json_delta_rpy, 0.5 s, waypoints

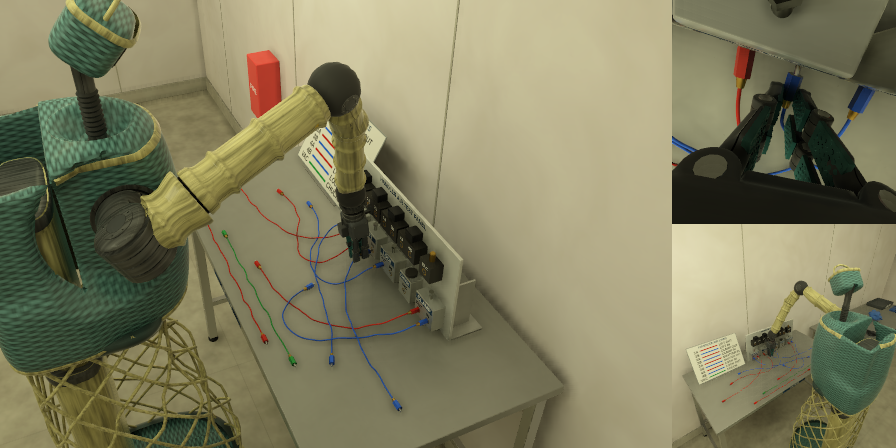R 698 64 56, 13 0 -99, 4 -100 0, 14. Base. Camera 35 -1336 1368, 31 73 -61, 92 -39 0

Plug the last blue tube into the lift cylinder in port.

{"arm": {"position": {"x": 12.4, "y": 0.2, "z": 4.4}, "rotation": {"roll": 0.3, "pitch": 0.1, "yaw": -0.4}, "grip": 0.00}}
